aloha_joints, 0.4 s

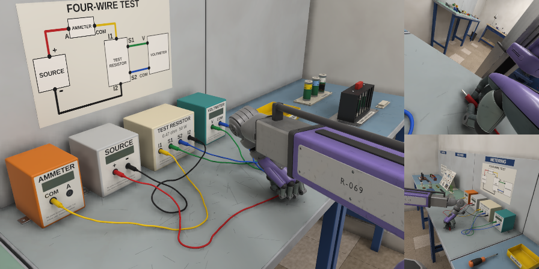R joints 47 85 104 -23 -114 156, 329 -430 -5, -4 -17 -99, -92 40 -3, 0, tips 17 34 104, 19 60 104, 6 36 87, -9 32 78, -19 32 71. Torso joints 628. Base. Camera 304 426 532, 26 -88 -40, -96 -28 0
[0.823, 1.477, 0.104, -0.401, -1.982, 2.719, 0.00, 0.017, 0.034, 0.104, 0.019, 0.060, 0.104, 0.006, 0.036, 0.087, -0.009, 0.032, 0.078, -0.019, 0.032, 0.071, 0.628, 0.000, 0.000, 0.000]

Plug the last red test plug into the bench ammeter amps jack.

[0.823, 1.476, 0.104, -0.401, -1.980, 2.720, 0.00, 0.021, 0.057, 0.088, 0.024, 0.039, 0.088, 0.007, 0.034, 0.082, -0.008, 0.031, 0.074, -0.017, 0.031, 0.066, 0.628, 0.000, 0.000, 0.000]
